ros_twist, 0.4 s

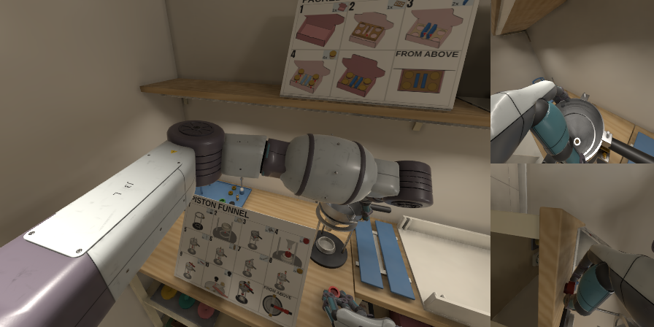R 468 -242 20, 88 7 -46, -6 100 5, 16, tips 22 33 153, 23 81 155, 9 56 78. L 647 -262 255, 28 -18 -94, -71 -70 -8, 119, tips 21 17 150, 30 -136 149, 6 -134 154. Base. Camera 138 9 696, 85 9 -52, 10 -99 0

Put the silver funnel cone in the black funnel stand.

right_twist: {linear: {x: 0.000, y: 0.000, z: 0.000}, angular: {x: 0.00, y: 0.00, z: 0.00}}
right_gripper: {position: 0.001}
right_thumb: {thumb_x: 0.000, thumb_y: 0.000, thumb_z: 0.000}
right_index: {index_x: 0.000, index_y: 0.000, index_z: 0.000}
right_middle: {middle_x: 0.000, middle_y: 0.000, middle_z: 0.000}
left_twist: {linear: {x: 0.001, y: -0.010, z: -0.010}, angular: {x: 0.00, y: 0.00, z: 0.00}}
left_gripper: {position: 0.117}
left_thumb: {thumb_x: 0.000, thumb_y: 0.000, thumb_z: 0.000}
left_index: {index_x: 0.000, index_y: 0.000, index_z: 0.000}
left_middle: {middle_x: 0.000, middle_y: 0.000, middle_z: 0.000}
cmd_vel: {linear: {x: 0.000, y: 0.000}, angular: {z: 0.000}}
